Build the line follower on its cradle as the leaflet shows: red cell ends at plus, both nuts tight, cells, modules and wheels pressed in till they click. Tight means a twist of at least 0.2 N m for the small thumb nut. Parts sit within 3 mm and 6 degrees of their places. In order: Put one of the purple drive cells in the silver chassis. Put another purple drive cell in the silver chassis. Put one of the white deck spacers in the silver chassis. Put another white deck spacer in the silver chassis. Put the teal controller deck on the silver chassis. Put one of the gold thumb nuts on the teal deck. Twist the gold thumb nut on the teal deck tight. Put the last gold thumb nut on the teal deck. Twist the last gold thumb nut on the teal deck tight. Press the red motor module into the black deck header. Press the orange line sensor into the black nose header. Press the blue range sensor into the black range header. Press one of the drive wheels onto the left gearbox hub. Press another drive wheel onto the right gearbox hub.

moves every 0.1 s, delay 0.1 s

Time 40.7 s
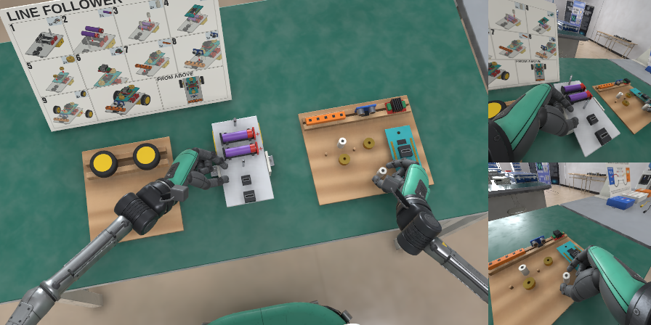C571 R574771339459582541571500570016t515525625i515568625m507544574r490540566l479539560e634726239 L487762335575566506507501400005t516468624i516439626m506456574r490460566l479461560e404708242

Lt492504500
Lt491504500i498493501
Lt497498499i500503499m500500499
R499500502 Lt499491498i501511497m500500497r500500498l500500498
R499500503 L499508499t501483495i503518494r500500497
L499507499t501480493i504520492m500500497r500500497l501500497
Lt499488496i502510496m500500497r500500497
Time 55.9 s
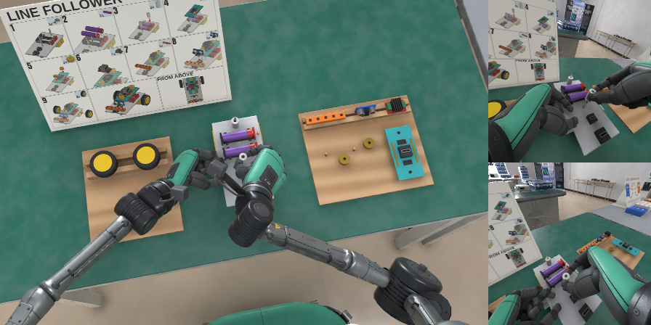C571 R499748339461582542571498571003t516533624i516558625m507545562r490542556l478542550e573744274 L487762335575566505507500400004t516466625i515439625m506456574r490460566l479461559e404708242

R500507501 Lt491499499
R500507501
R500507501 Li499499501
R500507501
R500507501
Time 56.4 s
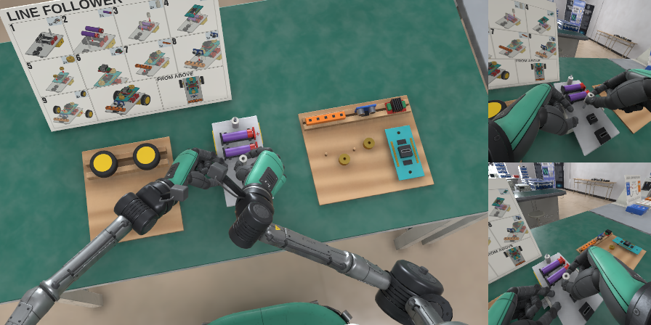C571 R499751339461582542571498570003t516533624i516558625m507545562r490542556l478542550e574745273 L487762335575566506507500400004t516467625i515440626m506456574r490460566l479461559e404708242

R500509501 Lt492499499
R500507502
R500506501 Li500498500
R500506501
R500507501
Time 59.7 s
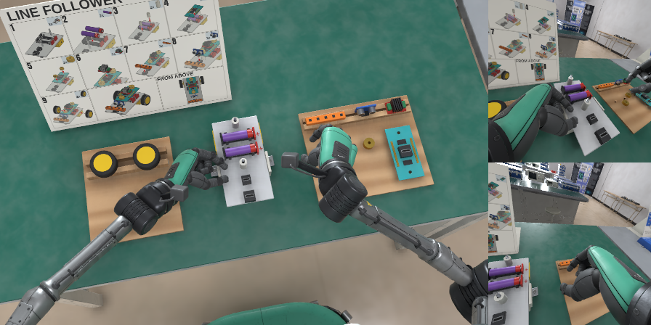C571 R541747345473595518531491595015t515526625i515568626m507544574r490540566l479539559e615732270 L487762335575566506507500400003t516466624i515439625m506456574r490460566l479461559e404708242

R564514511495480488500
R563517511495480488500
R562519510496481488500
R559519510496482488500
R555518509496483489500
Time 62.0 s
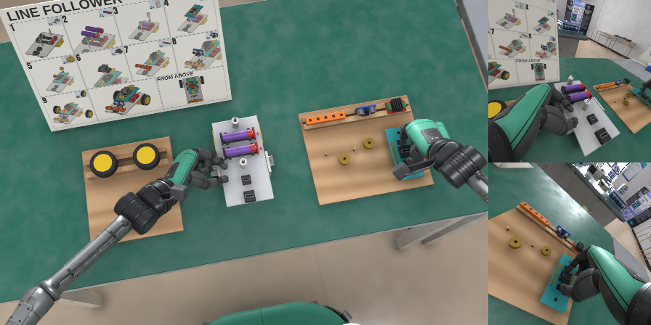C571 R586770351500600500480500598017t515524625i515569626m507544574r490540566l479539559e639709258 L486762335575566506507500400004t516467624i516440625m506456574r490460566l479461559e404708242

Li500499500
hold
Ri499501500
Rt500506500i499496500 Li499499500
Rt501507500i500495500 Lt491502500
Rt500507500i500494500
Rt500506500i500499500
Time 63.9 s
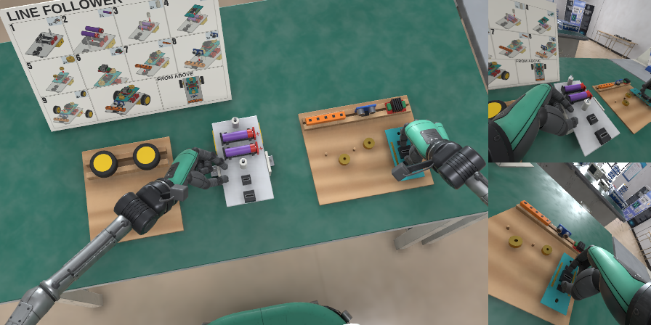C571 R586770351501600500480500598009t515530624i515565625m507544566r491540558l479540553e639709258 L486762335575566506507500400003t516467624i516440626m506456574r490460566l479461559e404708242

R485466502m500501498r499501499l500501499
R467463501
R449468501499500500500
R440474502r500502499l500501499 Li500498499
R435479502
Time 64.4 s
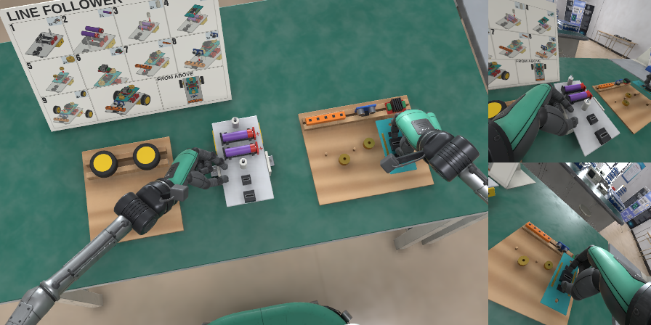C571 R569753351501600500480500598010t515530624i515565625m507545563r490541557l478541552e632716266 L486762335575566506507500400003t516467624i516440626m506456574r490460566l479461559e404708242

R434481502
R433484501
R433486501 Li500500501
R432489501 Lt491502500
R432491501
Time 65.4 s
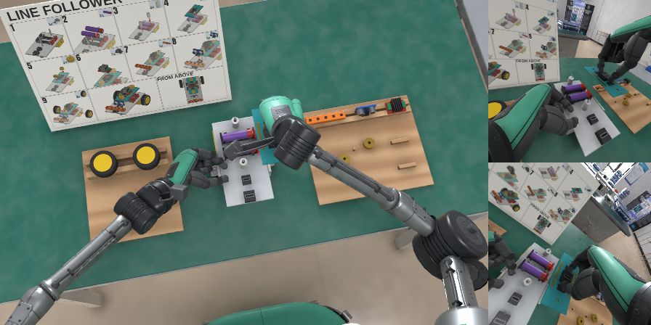C571 R502743351501600499480501598010t515530624i515565625m507545563r490543556l478542551e580725294 L486762335575566506507500400004t516467625i515440626m506456574r490460566l479461559e404708242

R475512501
R491513502
R498510501
hold
R500502501
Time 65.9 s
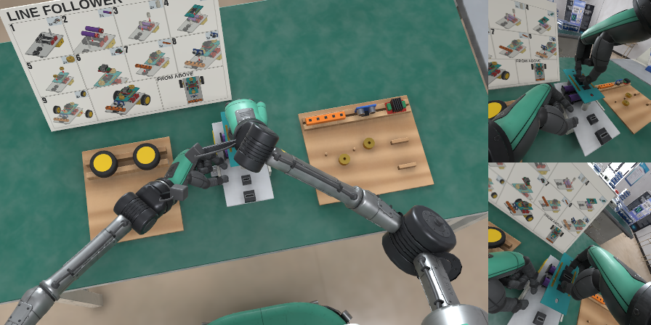C571 R495747351501600500480500598010t515530624i515565625m507545563r490543556l478542551e574726294 L486762335575566506507500400004t516467625i515440626m506456574r490460566l479461559e404708242

hold
hold
Lt491502499
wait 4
Lt491501500
hold
R500501500
hold
hold
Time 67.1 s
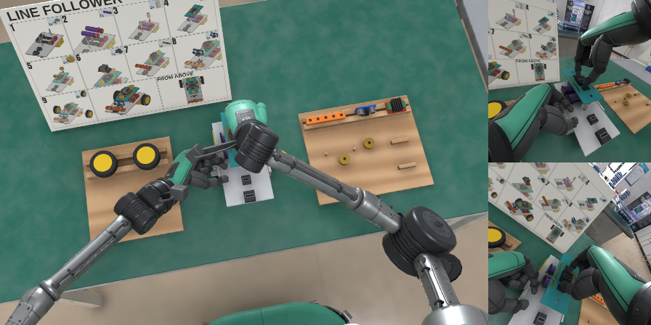C571 R495747350501600500480500598010t515530624i515565625m507545563r490543556l478542551e574726294 L486762335575566506507500400004t516467625i516440626m506456574r490460566l479461559e404708242

hold
Li499499500
R500503501 Lt491501500
R501505502
R501506502
R500505501 Lt491501499i500499500
R500505501
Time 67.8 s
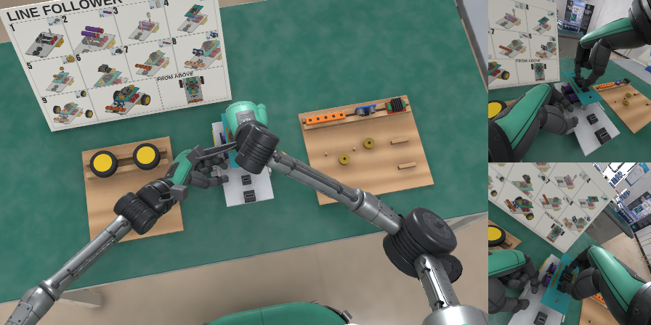C571 R495748351501600500480500598010t515530624i515565625m507545563r490543556l478542551e575726293 L486762335575566506507500400003t516466625i515439626m506456574r490460566l479461559e404708242

R500505501
R500506501
R500506501 Li499500500
R500505501
R500504501
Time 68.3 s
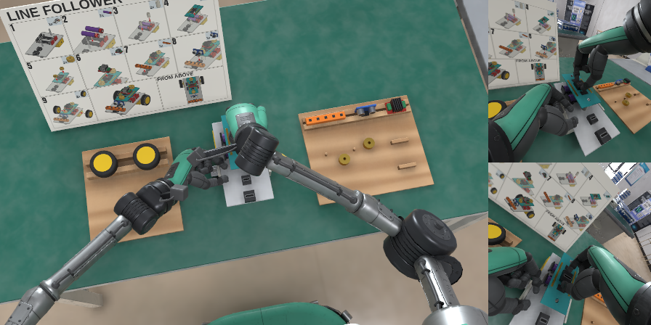C571 R495751351501600500480500598010t515530624i515565625m507545563r490543556l478542551e575727293 L486762335575566506507500400004t516467624i516440625m506456574r490460566l479461559e404708242

hold
R500502501
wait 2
R500503501t501513496i502487496
Rt500503499i500497499
Rt500499500i500501500
Rt500499500i500502500
Rt500498500i500502500
Rt500498500i500503500
Rt500494500i500506500m500499503r500499502l500499501
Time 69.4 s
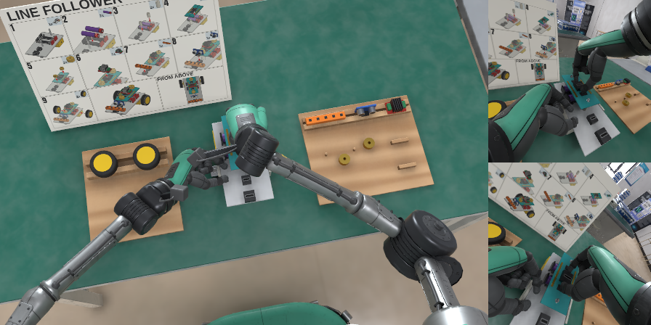C571 R495752351500600500480500598014t515527624i515567625m507545563r490543556l478542551e575728292 L486762335575566506507500400004t516467624i515440625m506456574r490460566l479461559e404708242

Rt500493500i500507501m500499506r500497503l501497503 Lt491501500
Rt500493500i500507501m500500506r500498506l500499504
Ri500506501m499500506r500499504l500499503
R500499501t501500500m499500505l500501504
R501487501499499500500r500500502
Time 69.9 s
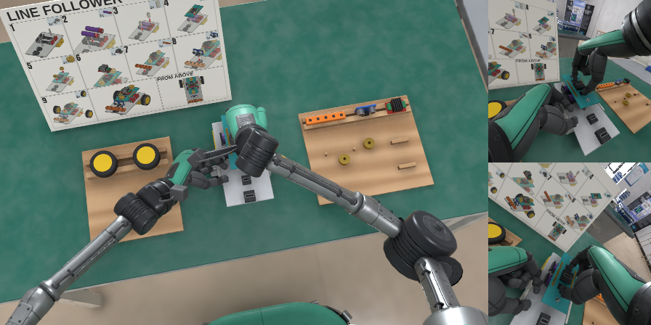C571 R495751350501600500480500598023t515520624i515574625m506544572r490540562l478540556e575728292 L486762335575566506507500400003t516466624i515439625m506456574r490460566l479461559e404708242

R506478501499496500500t500502500m500500502r500500502
R521480501499487500500i500497500r500500502l500500501
R536491499500477500500i500496500r500500502
R546502498500471501500r500500502
R548509498499469501500r500500502l501499501
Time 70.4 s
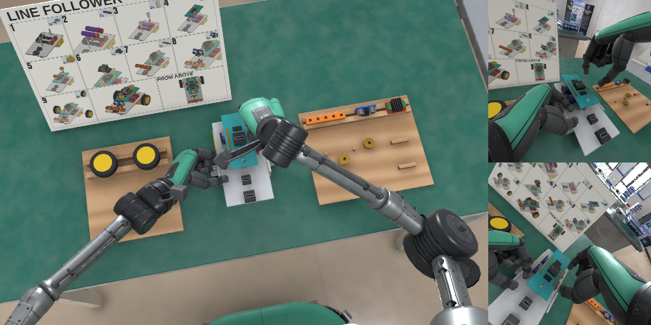C571 R510746350501600500450500586021t515522624i515572626m506544574r490540565l478540558e590726291 L486762335575566506507500400003t516466625i515440625m506456574r490460566l479461559e404708242

R548513498499469501500 Lt491502499
R547515498499469501500
R548518498500468501500l500499501
R548520498500468501500 Lt491502500
R548522498499469500500
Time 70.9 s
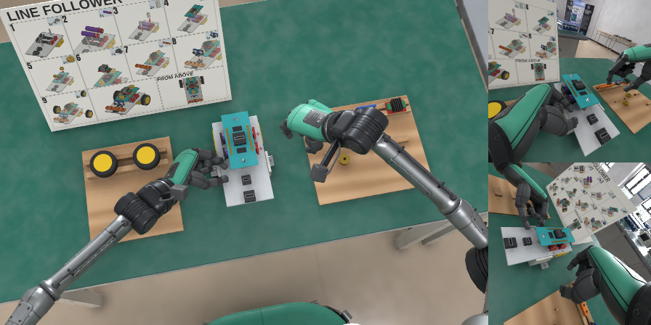C571 R531753348500600501415500552021t515522624i515572626m506544574r490540566l479539560e613723282 L487762335575566506507500400004t516467624i516440625m506456574r490460566l479461559e404708242

R547523498499470500500
R545523498499471501500
R539520498499475501500
R529516499499481500500 Lt491501500
R518510500500487499500
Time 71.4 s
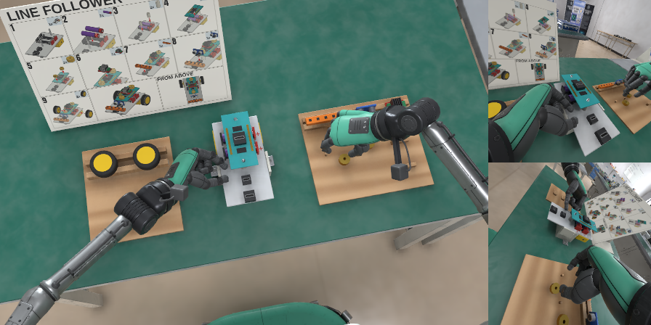C571 R551763347500600500400500509021t515522624i515572626m506544574r490540566l479539560e620721278 L487762335575566506507500400003t516467624i516440625m506456574r490460566l479461559e404708242

R509505501500493499500 Li499500501
R504502501
hold
R501501500499500500500
R500501501 Li499498500
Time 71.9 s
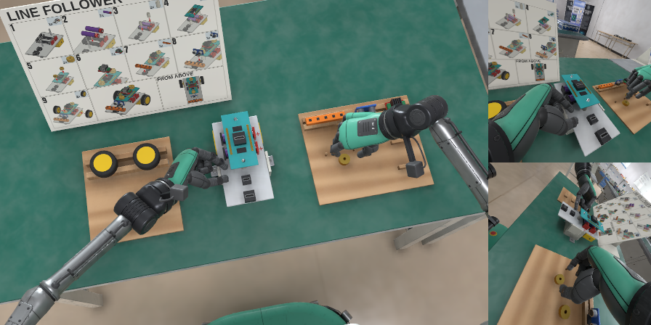C571 R554764347500600500400500503021t515522624i515572626m506544574r490540566l479539560e620721278 L486761335575566506507500400003t516467625i516441626m506456574r490460566l479461559e404708242

hold
hold
hold
R499508500 Lt492502499i500498499
R498516500501500500500
R499519500
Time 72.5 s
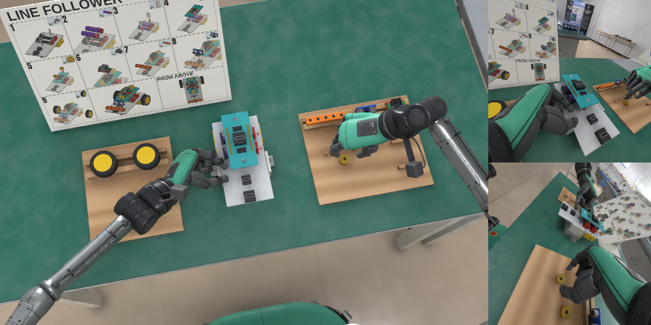C571 R554767347500600500400500503021t515522624i515572626m506544574r490540566l479539560e619722278 L487762335575566506507500400004t516467624i516440625m506456574r490460566l479461559e404708242

R499516500
R500514500 Lt491502500i499499501
R500512500
R500507501
hold
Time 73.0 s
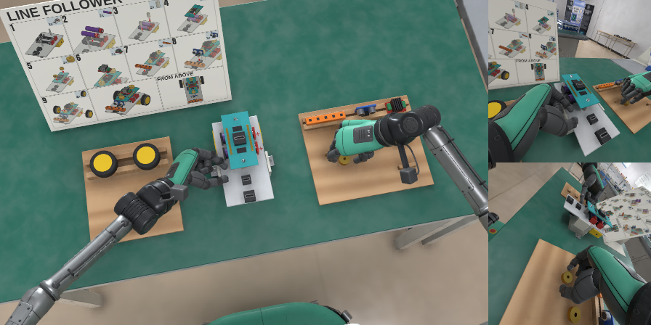C571 R554773347500600500400500503021t515522624i515572626m506544574r490540566l479539560e618724277 L487762335575566506507500400004t516467624i516440625m506456574r490460566l479461559e404708242

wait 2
Rt500504500i500494500 Lt491501500
Li499498501
Rt500504500i500494499
R500501501t500503500i500494499
Rt500503500i500495500
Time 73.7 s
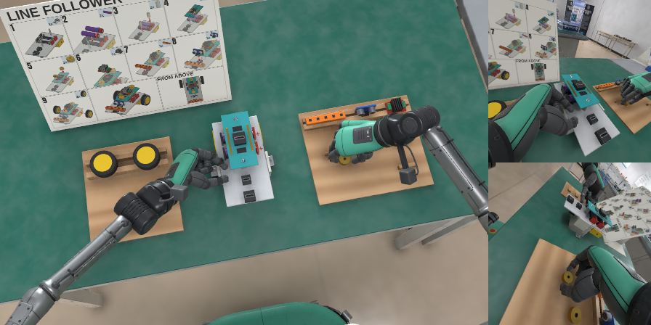C571 R554773347500600500400500503013t515526624i516566625m506544574r490540566l479539560e618724277 L486762335575566506507500400003t516467624i516440626m506456574r490460566l479461559e404708242

Rt500503500 Li499497500
Rt500499500i499500500
Rt500504499i500496498r500500499l500501499
Rt500508498i501491497m500500497r500500497l501500497
Rt501511497i502490497l501500497
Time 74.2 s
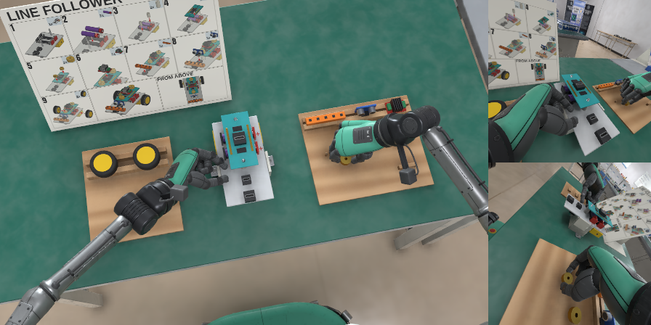C571 R554773347500600500400500503010t515528624i515562625m506544573r490540565l479539559e618724277 L487762335575566506507500400003t516466624i516440625m506456574r490460566l479461559e404708242

R499493501m500500497r500500497l501501497
R498480501t501511497m500500497r500500497l501501497
R488468505500498500500m500500497r500500497 Lt491502500
R472463509500496500500t501510498i501490497m500500497r500500497l500500498
R455464513500494500500m500500497r500500497l500500498
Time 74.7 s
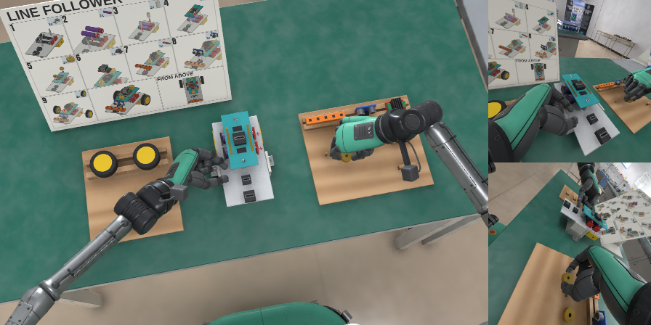C571 R551765348500600501400500501009t515529624i516562625m506544569r490540561l479540554e616722281 L487762335575566506507500400003t516466624i515439625m506456574r490460566l479461559e404708242

R445468515500494500500
R440472516500493500500m500500497r500501498l500501498 Li499498501
R438476516500493500500
R437479517500492500500m500500497
R437482517500492500500m500501498r499501499l500501499 Lt491502500
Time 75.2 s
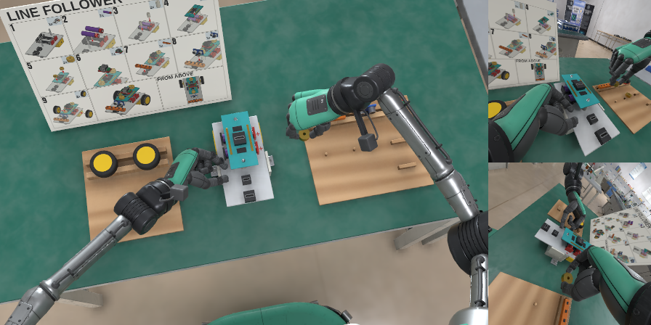C571 R519749355501600500401501488009t515529624i516562625m506544564r491541557l479541552e592717297 L486762335575566506507500400003t516467625i515440626m506456574r490460566l479461559e404708242

R438485517500492501500
R441488516501493501500
R453496513501495500500r500502499 Lt491503500
R472507508501497500500
R488513504 Li499498500
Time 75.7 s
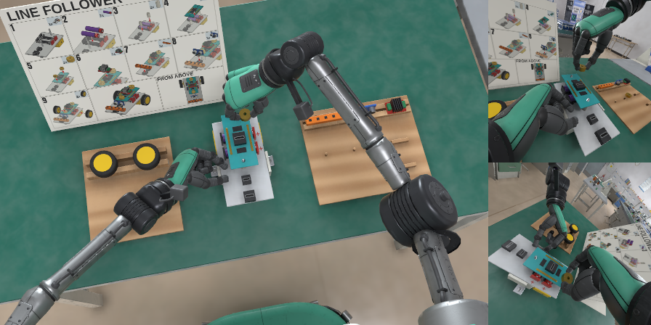C571 R494745361501600500403501477010t515529624i516562625m506545563r490543556l478542551e564706303 L486762335575566506507500400003t516466625i515440626m506456574r490460566l479461559e404708242

R497510503
hold
hold
R499501501
Lt491503499
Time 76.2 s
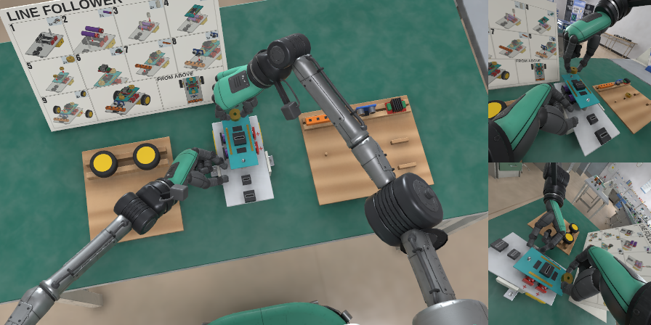C571 R493747362500600501403500477010t515529624i516562625m506545563r490543556l478542551e563706303 L486762335575566506507500400003t516466625i515439626m506456574r490460566l479461559e404708242

hold
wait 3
R501501501
R501503501
R501504501
R500505501
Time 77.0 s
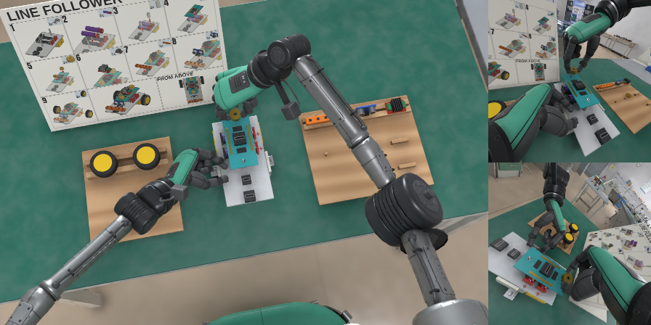C571 R493748362500600501403500477010t515529624i516562625m506545563r490543556l478542551e563706303 L487762335575566506507500400004t516467624i516440625m506456574r490460566l479461559e404708242

R500504501
R500504501
R500504501
R500504501 Lt492501500
R500504501
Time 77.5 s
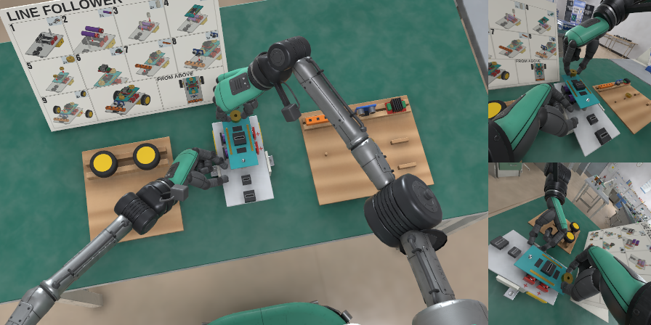C571 R493750362500600501403500477010t515529624i516562625m506545563r490543556l478542551e563707303 L487762335575566506507500400004t516467624i516440625m506456574r490460566l479461559e404708242

R500504501
hold
R500500501
hold
Rt502510497
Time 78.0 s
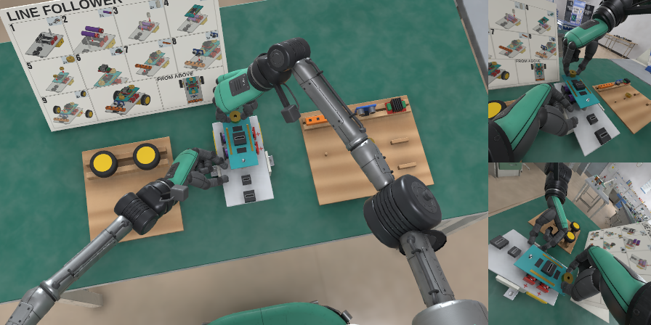C571 R493750362500600501403500477010t515529624i516562625m506545563r490543556l478542551e562707303 L487762335575566506507500400004t516467624i515439625m506456574r490460566l479461559e404708242

R500501501 Lt492501500
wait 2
R500501501500513500500
R500502502500527500500 Lt492501500
R500502502500537500500
R500501502500540501500
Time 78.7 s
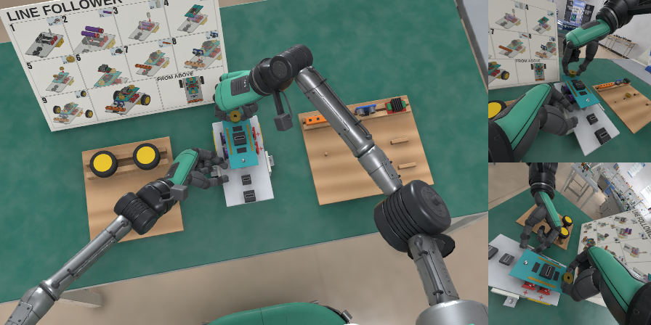C571 R493750362500600501401500514009t515529624i516562625m506545563r490543556l478542551e571714301 L487762335575566506507500400003t516466624i515439626m506456574r490460566l479461559e404708242

R500501502501537501500 Lt492502500
R500501502501530501500
R499501502500517500500
Li500499500
R500501501500501500500 Lt492503500
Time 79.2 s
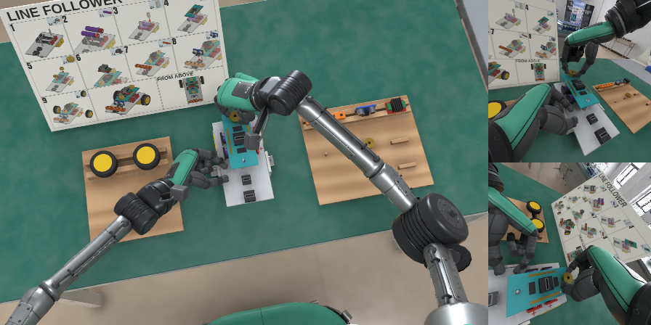C571 R492750362500600501412499547010t515529624i516562625m506545563r490543556l478542551e577719298 L487762335575566506507500400003t516466624i516439625m506456574r490460566l479461559e404708242

hold
Li499500500
hold
R500501501499498500500t501505499i501495499
R500501501499495500500t499500500i500499500 Lt492503500
R501502501499485500500t500499500i500501500
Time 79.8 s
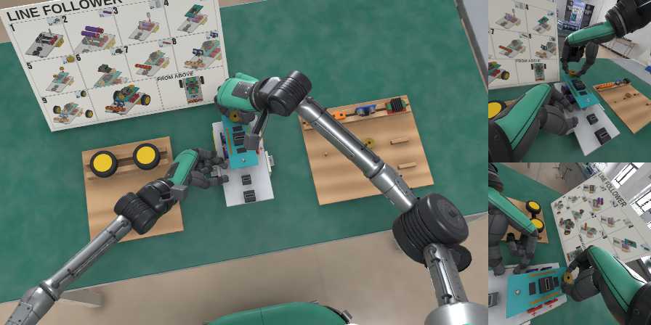C571 R493750362499600501411499545011t515528624i516563625m506545563r490543556l478542551e577719298 L486762335575566506507500400003t516466625i515439625m506456574r490460566l479461559e404708242

R501502501500471499500t500498500i500501500
R504502501499462500500t500499500
R507501501499461500500 Lt492503500
R510501505499470500500t500501500
R508501512500484500500i500497499
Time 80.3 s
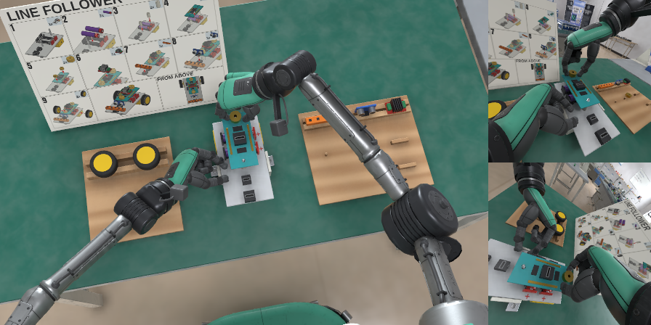C571 R495751363500600500400500491015t515527624i515569626m506545563r490543556l478542551e568711302 L486762335575566506507500400004t516467625i516440625m506456574r490460566l479461559e404708242

R502501515i501494498
R493501513i501491498
R486501506i501491498
R482500499
R487500494t500499500i500503500m500500502r500499502l500499501
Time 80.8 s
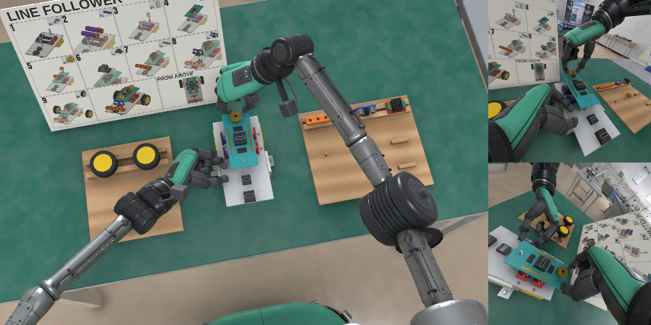C571 R491751366500600500401500487010t515528624i516561624m506545563r490543556l478542551e558704303 L486762335575566506507500400004t516467624i516440625m506456574r490460566l479461559e404708242

R495500491i499505501m500499507r500498506l501498505
R501501489 Li499500501
R502501487
R500500485t507505500l500500501
R498500484t509507500m500500501
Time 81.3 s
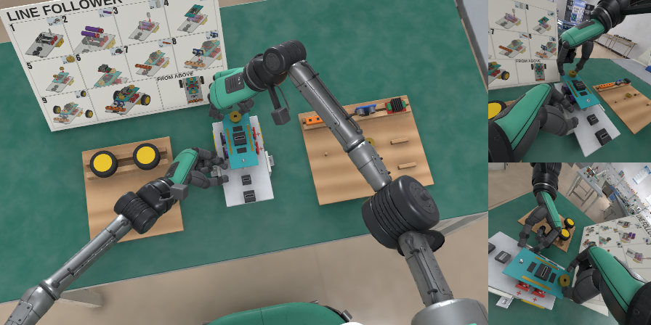C571 R491751361500600501401500487019t511521624i515567625m507544569r490541562l479540556e564710302 L486762335575566506507500400004t516468625i516441626m506456574r490460566l479461559e404708242

R501500487t508509499 Li499498500
R509500492t505509499
R517501498t499502500m500500501r500500502l500500501 Lt492502500i500498500
R519501505t497498500m500500502l500500502 Li499498500
R513501509t497497500i500501500r500500502
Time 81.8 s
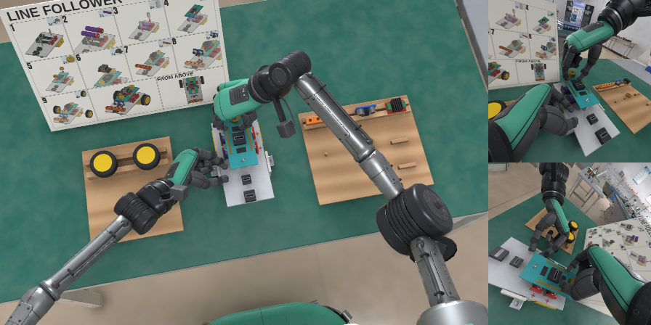C571 R495751358500600501401500487011t517529624i515567625m507544571r490541563l478540557e571714301 L486762335575566506507500400003t516467625i516440626m506456574r490460566l479461559e404708242

R504500511m500500502r500500502l500500502 Li499498500
R498500512m500500502 Lt492502500
R497501515r500499501
R499501519i498499500
R502501519 Lt492504500i500500499
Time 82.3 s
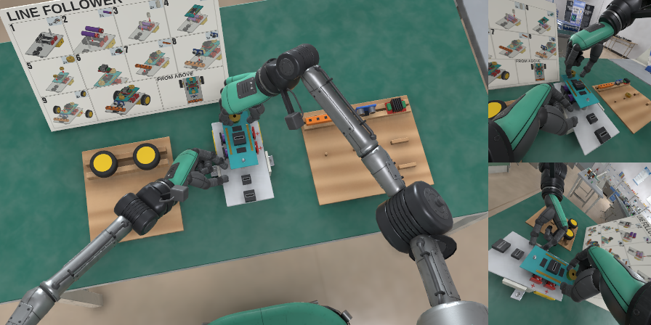C571 R495751363500600500401500486016t516527624i515572626m507544573r490540565l478540559e566709302 L487762335575566506507501400003t516465624i515439626m506456574r490460566l479461559e404708242

R499501515i499494500
R492501510i500492499
R485501503 Lt491504500
R481500497i500499500m500500501 Li499499501
R486500493i500501500
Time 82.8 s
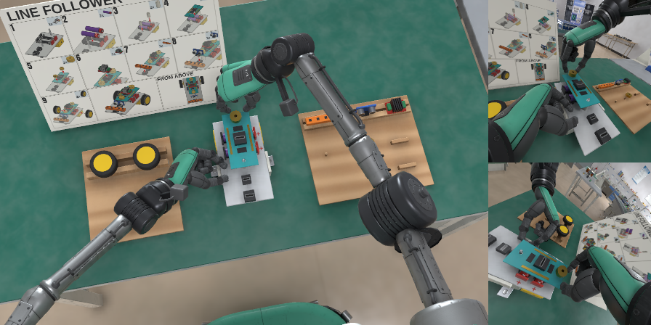C571 R491751366500600500401500487013t516527624i515565625m507544573r490540565l478540559e558704303 L486762335575566506507500400003t516466624i516439625m506456574r490460566l479461559e404708242

R495500491i500502500r500500501l501499501
R501500489
R502500486t504504500e520514499
R500500484t507505500
R498500484t508507500
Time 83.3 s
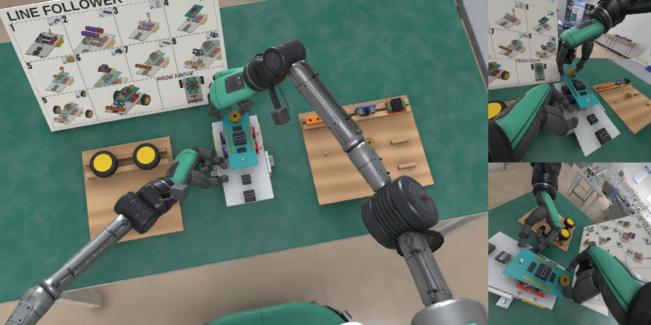C571 R491751362500600501401500487019t510521624i515567625m507544574r490540566l479539560e565710302 L486762335575566506507500400004t516467624i516440625m506456574r490460566l479461559e404708242

R501500487t507509500 Lt491502500i499498501
R509501492
R517501499t499501500
R519501505t497498500
R513500509t497497500
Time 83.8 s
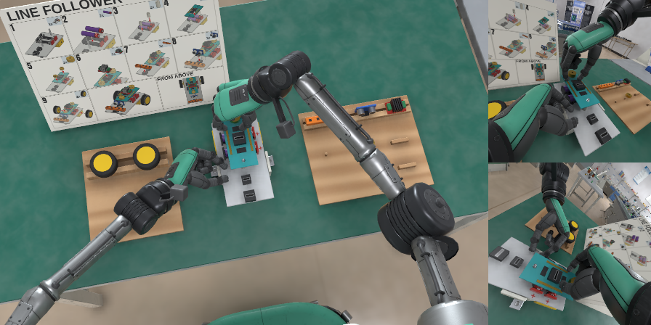C571 R495751358500600501401500487012t517528625i515567625m507544574r490540566l479539560e572713301 L486762335575566506507501400004t516467624i516440626m506456574r490460566l479461559e404708242

R505501511
R497500512
R497500515
R499501519
R502501519i499496500
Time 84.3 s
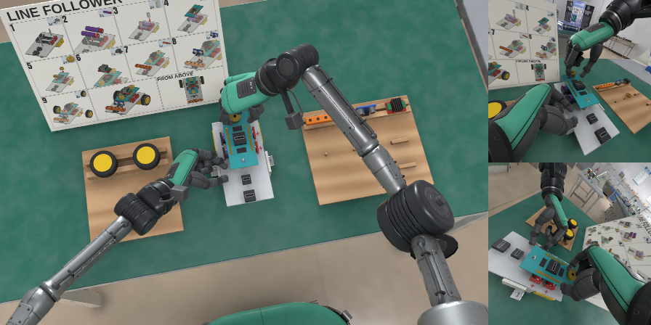C571 R495751363500600500401500486016t515526625i515572626m507544574r490540566l479539560e566709302 L486761335575566506507501400003t515466624i515439626m506456574r490460566l479461559e404708242

R499501514i499494499 L499509499
R491501509i500492499
R484501503i500493499 Li500499500
R481500497i500499500 L500508499
R486500494i500502500 Li500499499
